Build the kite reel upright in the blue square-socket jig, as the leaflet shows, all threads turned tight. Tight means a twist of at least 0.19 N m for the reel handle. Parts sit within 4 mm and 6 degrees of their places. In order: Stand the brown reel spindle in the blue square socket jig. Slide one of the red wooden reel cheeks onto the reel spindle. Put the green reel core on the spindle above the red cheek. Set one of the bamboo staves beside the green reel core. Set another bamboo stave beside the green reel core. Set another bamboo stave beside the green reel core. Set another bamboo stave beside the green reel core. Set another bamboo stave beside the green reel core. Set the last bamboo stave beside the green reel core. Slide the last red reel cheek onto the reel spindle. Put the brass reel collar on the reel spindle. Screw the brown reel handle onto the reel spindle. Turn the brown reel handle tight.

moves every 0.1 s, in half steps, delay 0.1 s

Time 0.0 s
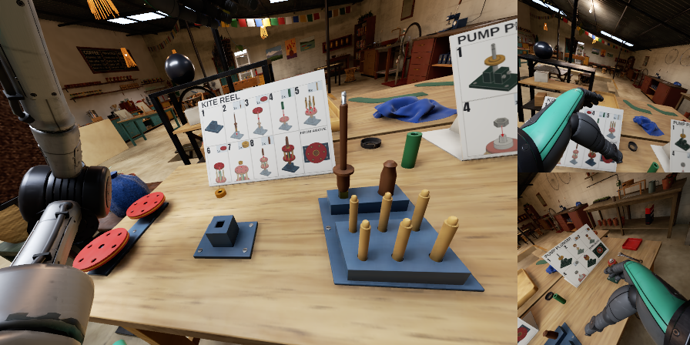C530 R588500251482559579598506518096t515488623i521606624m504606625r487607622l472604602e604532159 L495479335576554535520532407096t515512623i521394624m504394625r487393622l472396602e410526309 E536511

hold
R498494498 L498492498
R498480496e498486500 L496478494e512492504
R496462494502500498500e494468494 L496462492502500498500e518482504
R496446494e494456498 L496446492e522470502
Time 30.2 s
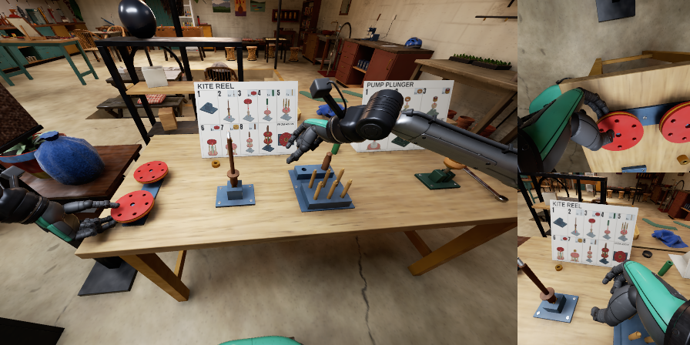C543 R519571345447585504508500600032t515514624i515580626m507543574r490540566l479540559e612546270 L395608321573543553534410525032t515477624i523430625m506430625r490460566l478461560e369540220 E495532

hold
hold
R500498500
hold
L500500498
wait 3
L500500500500502498500
L502500500t500498500i500502500m500502500
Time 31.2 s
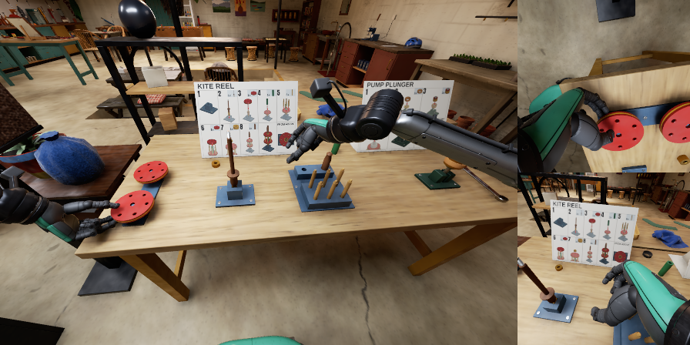C543 R519571345447585504508500600032t515514624i515580626m507543574r490540566l479540559e612546270 L395608321573543553534410525032t515477624i523430625m506430625r490460566l478461560e369540220 E495532

Lt500496500i500504500m500504500
hold
L500498500t500496500i500504500m500504500
Lt500497500i500504500m500504500
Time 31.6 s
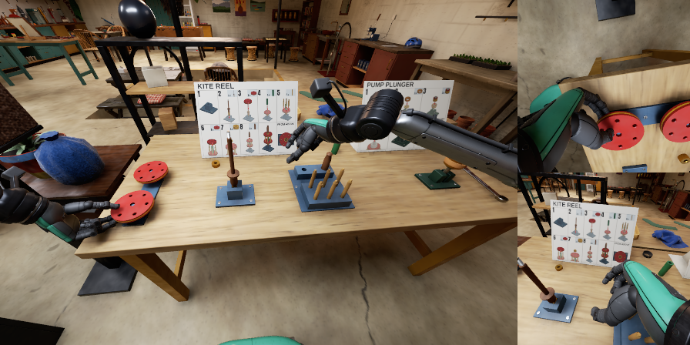C543 R519571345447585504508500600032t515514624i515580626m507543574r490540566l479540559e612546270 L395608321574542552534409525025t515473624i523433625m506434625r490460566l478461560e369540220 E495532

Lt500497500i500504500m500504500
Lt500497500i500504500m500504500
Lt500497500i500504500m500504500
Lt500497500i500504500m500504500
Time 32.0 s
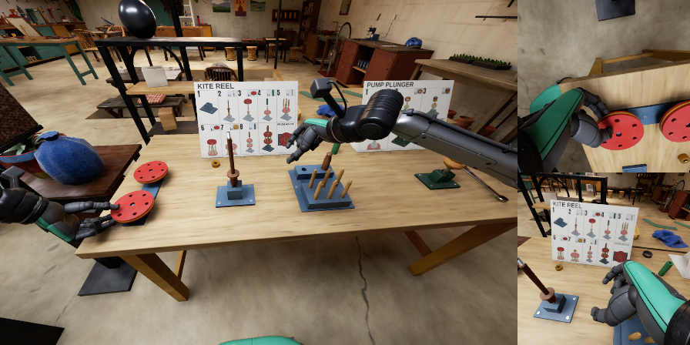C543 R519571345447585504508500600032t515514624i515580626m507543574r490540566l479540559e612546270 L395608321574542552534409525016t515470624i523438625m506439625r490460566l478461560e369540220 E495532

Lt500497500i500504500m500504500
Lt499497500i500504500m500504500
Lt500497499i500501499m500501499
Lt501490497i499503498m500503498r500500497l501499498
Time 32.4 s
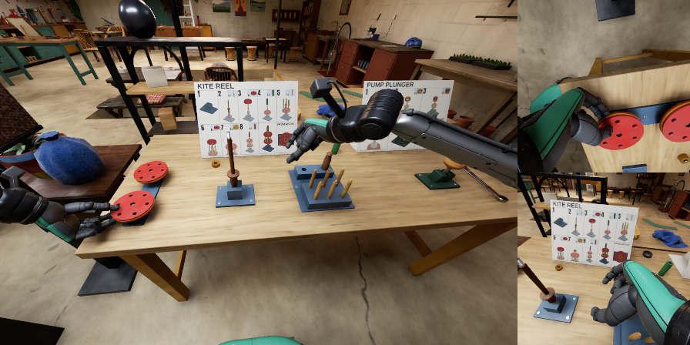C543 R519571345447585504508500600032t515514624i515580626m507543574r490540566l479540559e612546270 L395608321574542552534409525011t515468624i524442626m506442626r490460566l478461560e369540220 E495532

Lt502483494i499506497m500506496
Lt502483494i499508497m500508496r500500497l501499497
L500500500r500500497
Lt501485495r500500497l500500498
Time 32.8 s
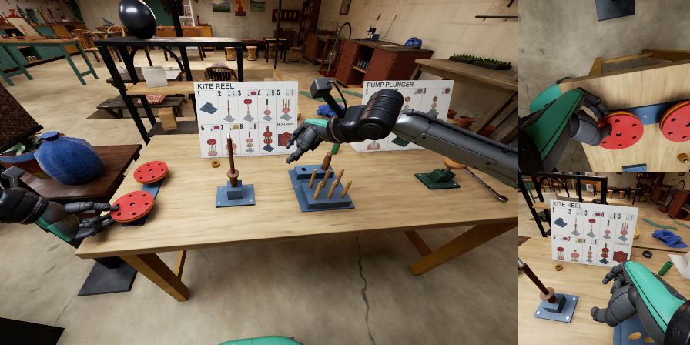C543 R519571345447585504508500600032t515514624i515580626m507543574r490540566l479540559e612546270 L395608321574542552534409525008t516465623i524442625m507442624r490460563l479460556e369540220 E495532

Lr500500497l500500498
Lr500500497l500500498
hold
L500498500502500498500r500499497l500499498
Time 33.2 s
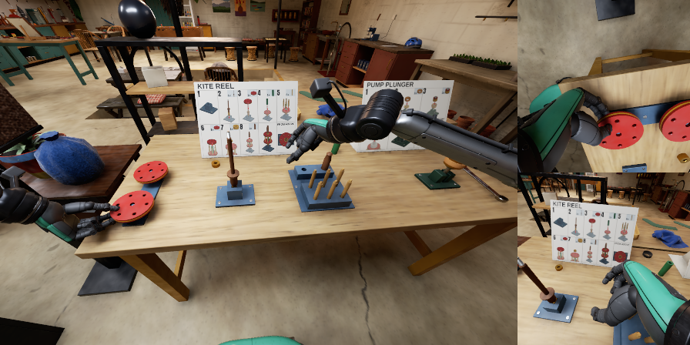C543 R519571345447585504508500600032t515514624i515580626m507543574r490540566l479540559e612546270 L395608321574542552534409525008t516465623i524442625m507442624r490460560l479460554e369540220 E495532

L500496500504500492500
L500492498507500486500
L498488498511500479500t502485495r500499499l500499498
L498486498515500475500
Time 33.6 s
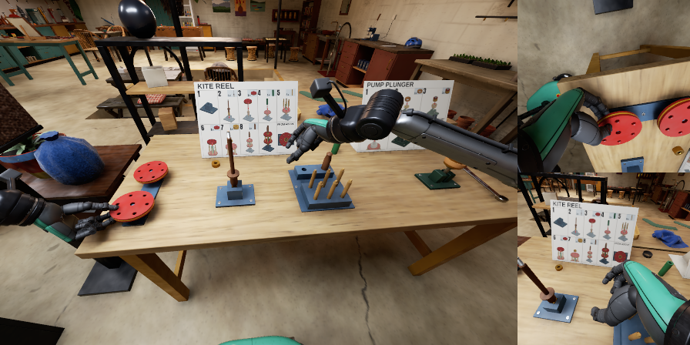C543 R519571345447585504508500600032t515514624i515580626m507543574r490540566l479540559e612546270 L395607321577533554526405520007t516465623i524443624m507443624r490459557l478459552e369538219 E495532

L498484500517500473500
L498472500515500475500r499499499
L500452500511500481500
L508436502
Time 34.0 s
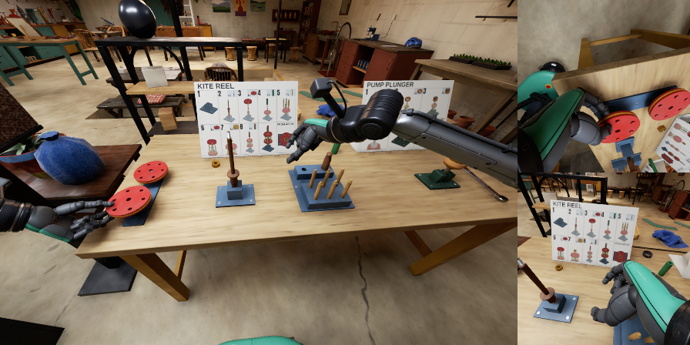C543 R519571345447585504508500600032t515514624i515580626m507543574r490540566l479540559e612546270 L395602321581515557511401511007t516465624i524443624m507443624r490458556l478458551e369536218 E495532

L526430503
L548428508
L567426513
L581424514
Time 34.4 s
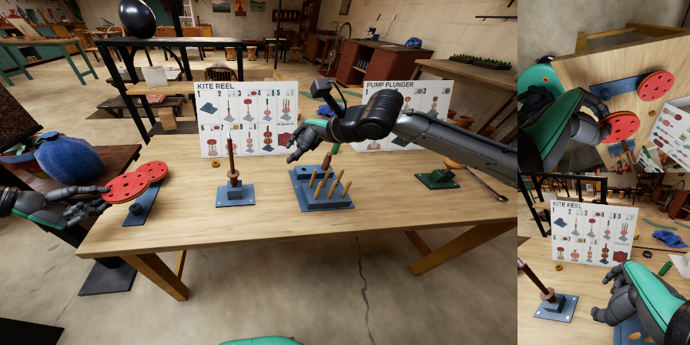C543 R519571345447585504508500600032t515514624i515580626m507543574r490540566l479540559e612546270 L403586323581513557509401509007t516465624i524443624m507443624r490458556l478458551e369529216 E495532

L585422516
L585422516
L585424516500502498500
L585424516
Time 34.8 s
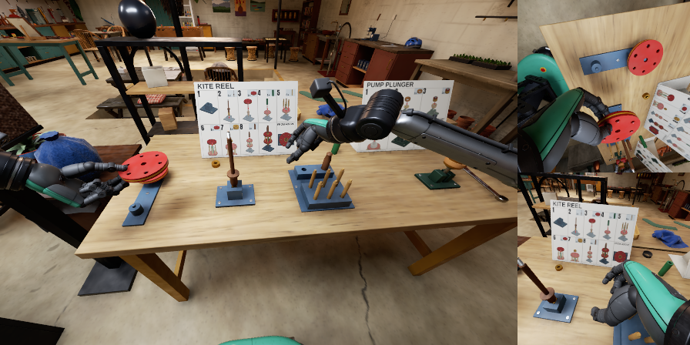C543 R519571345447585504508500600032t515514624i515580626m507543574r490540566l479540559e612546270 L420571327581513557509401510007t516465624i524443624m507443624r490458556l478458551e369533218 E495532

L583422516
L583422518
L585422518
L593432518
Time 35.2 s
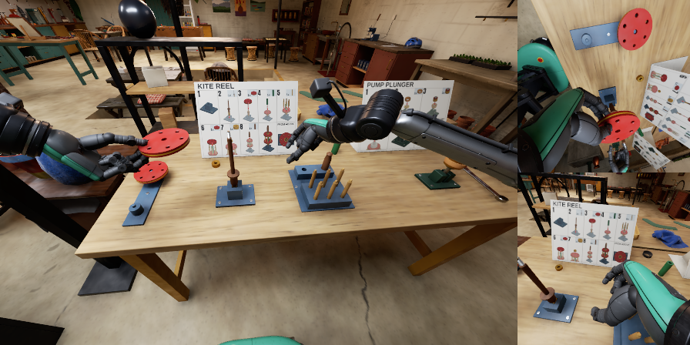C543 R519571345447585504508500600032t515514624i515580626m507543574r490540566l479540559e612546270 L435557331581513557509401510007t516465624i524443624m507443624r490458556l478458551e370548227 E495532

L599444520
L603462520
L603480520
L593498518
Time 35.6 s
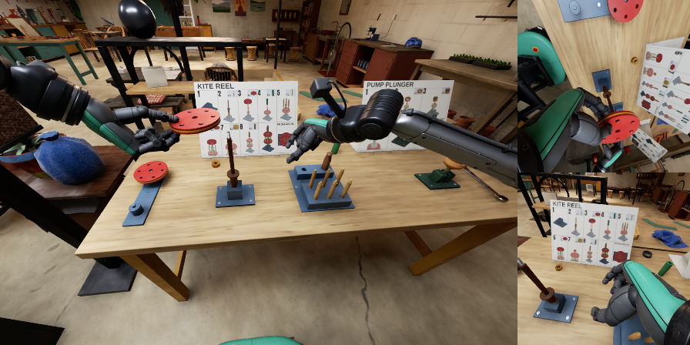C543 R519571345447585504508500600032t515514624i515580626m507543574r490540566l479540559e612546270 L457547336582513556509401510007t516465624i524443624m507443624r490458556l478458551e380557252 E495532

L577512515
L552522510
L526528505t502484494m499506498r500499500
L508524502
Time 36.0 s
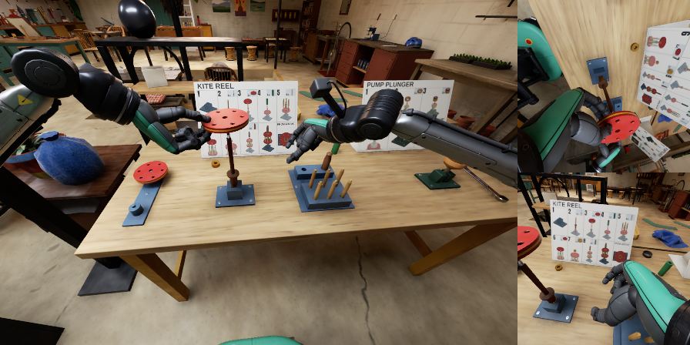C543 R519571345447585504508500600032t515514624i515580626m507543574r490540566l479540559e612546270 L469550339582513556509401510007t516465624i524443624m507443624r490458556l478458551e385559259 E495532

hold
L500502498502498500500
hold
L500500500500500500500
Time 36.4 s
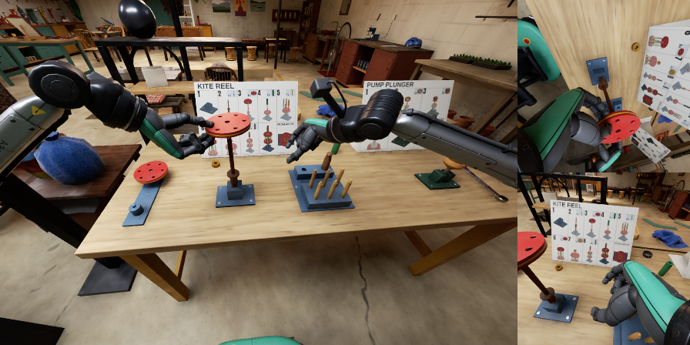C543 R519571345447585504508500600032t515514624i515580626m507543574r490540566l479540559e612546270 L469552339581512557509401509007t516465623i524443624m506443624r490457556l478458551e385561258 E495532

hold
hold
L500500498502498504500
L500500498502496508500
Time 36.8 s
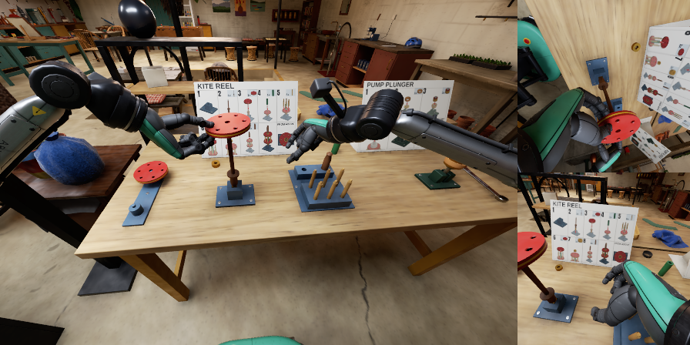C543 R519571345447585504508500600032t515514624i515580626m507543574r490540566l479540559e612546270 L469553339581513557510401509007t516465623i524443624m506443624r490457556l478458551e386560258 E495532

L500502498502496508500
L500506498500496508500
L500514498
L500518498
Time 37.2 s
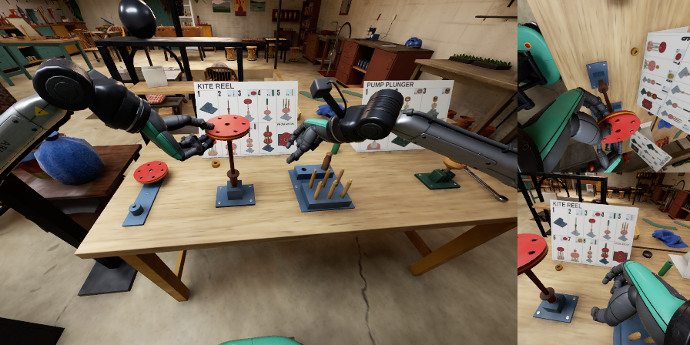C543 R519571345447585504508500600032t515514624i515580626m507543574r490540566l479540559e612546270 L469554339579517559515401509007t516465623i524443624m506443624r490457556l478458551e386560259 E495532

L500522500
L500522500
L500526500
L500530498
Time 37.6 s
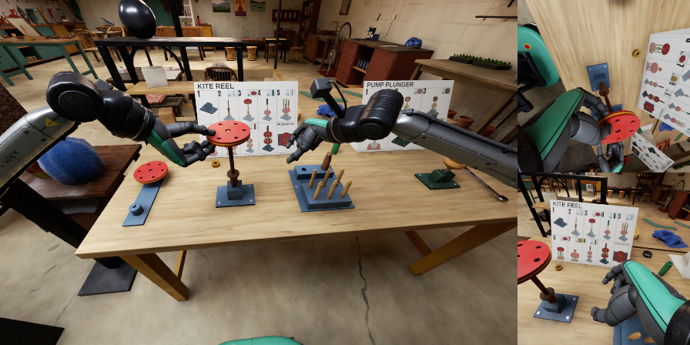C543 R519571345447585504508500600032t515514624i515580626m507543574r490540566l479540559e612546270 L469559339579517559515401509007t516465623i524443624m506443624r490457556l478458551e385561257 E495532

L500532498
L500536498
L500546500
L500558500
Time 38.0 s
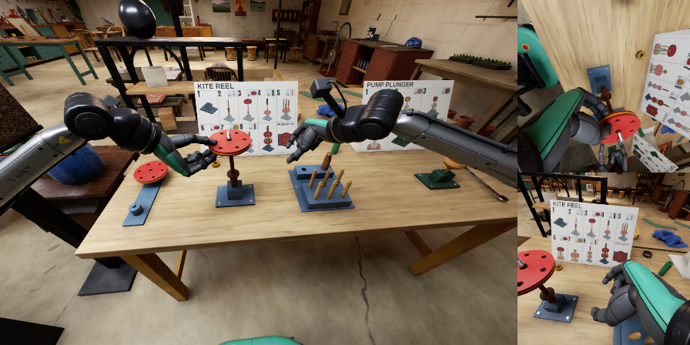C543 R519571345447585504508500600032t515514624i515580626m507543574r490540566l479540559e612546270 L469567339579517559515401509007t516465623i524443624m506443624r490457556l478458551e384564254 E495532

L500564500
L500566498
L500566498
L498564498
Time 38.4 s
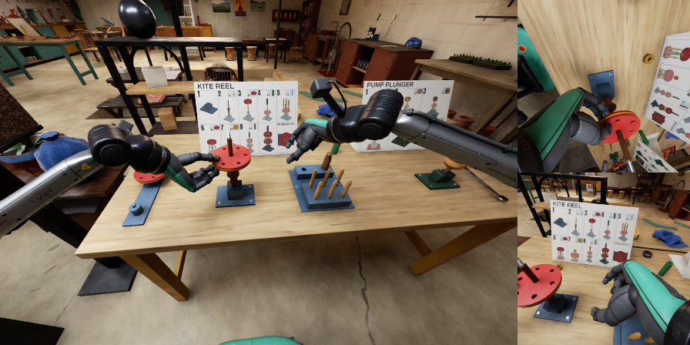C543 R519571345447585504508500600032t515514624i515580626m507543574r490540566l479540559e612546270 L469579339579517559515401509007t516465623i524443624m506443624r490457556l478458551e384567251 E495532

L498552500
L500540500
L500526500
L500520498
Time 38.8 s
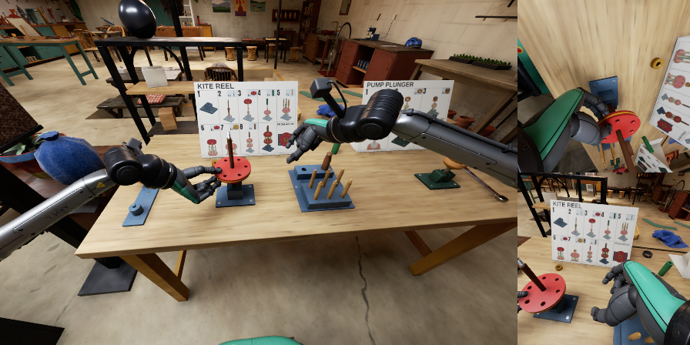C543 R519571345447585504508500600032t515514624i515580626m507543574r490540566l479540559e612546270 L469589339579517559515401509007t516465623i524443624m506443624r490457556l478458551e384570248 E495532

hold
L500504498
L500500500
hold
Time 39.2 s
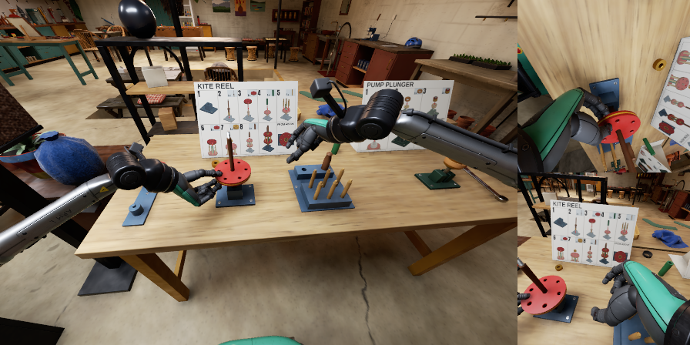C543 R519571345447585504508500600032t515514624i515580626m507543574r490540566l479540559e612546270 L469591339579517559515401509007t516465623i524443624m506443624r490457556l478458551e384571248 E495532

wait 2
R514502509500504500500t500499500i500501500 Lt501488496i499505499m499505498
R531504521500508500500 Lt500496499i500502500m500502500
R550504536500512500500 Lt500501500i500500499m500499500
R560504545500516498500 Lt500501500i500499500m500499500
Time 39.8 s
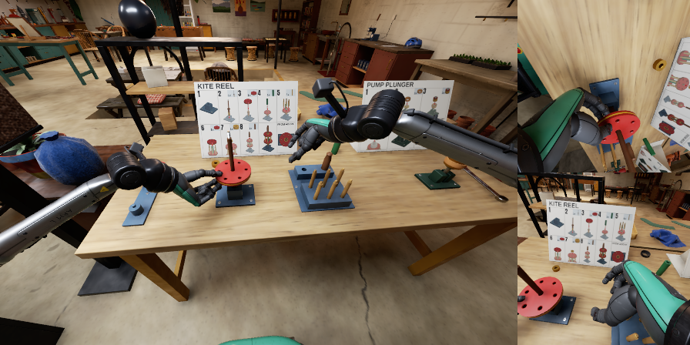C543 R521571347447585506510500599033t515513624i515580626m507543574r490540566l479540559e613546269 L469591339579517559515401509008t516465624i524442625m506443625r490457556l478458551e384571248 E495532

R572506555498520498500 L500500498t500501500i500498500m500498500
R583510562498524498500 L496500498t500502500i500497500m500497500
R589510566500524498500 L488500493t500506500i500494500m500493500r500501501l500501501
R589510566500524498500e498496504 L479500485t500508500i500491500m500490500r500500503
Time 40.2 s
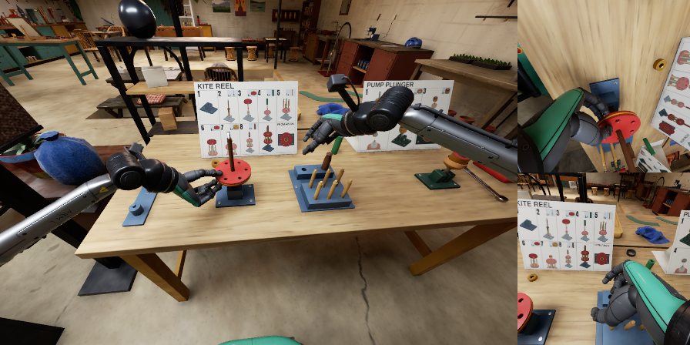C543 R535573359449585511523501597033t515513624i515580626m507543574r490540566l479540559e613546268 L469591339579517559515401509012t516468624i524440625m506440625r490457556l478458551e384570247 E495532

R589510566500524498500e496494508 L473498481t500507500i500492500r500501504l501502505
R587508566500524498500 L467494481502498500500r500501503l501501504
R587510566500524498500 L457492480500496500500i500498501r500503504
R587508566500524498500 L445488478500492498500i500499501r500502504l500501504
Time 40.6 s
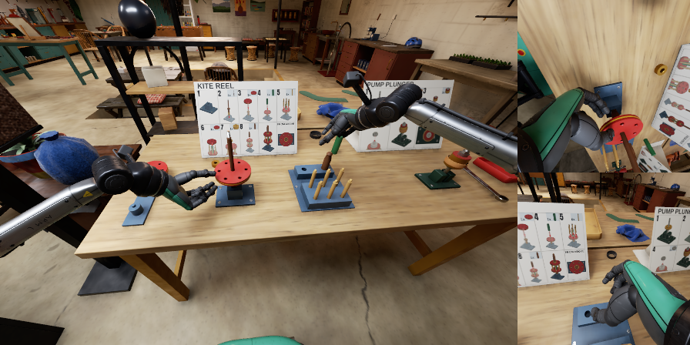C543 R554575375453586520540501592033t515513624i515580626m507543574r490540566l479540559e611546271 L463590335578517560515401509030t516476624i524431625m506430625r490458560l478460555e379566240 E495532

R589510566500526498500 L427482473500490498500m500499500r500502503l500501504
R587510566502526498500 L415478470502488498500r500500502
R587510566502524498500 L408474466502486498500r500500502
R585510566500524498500 L409476468500486496500
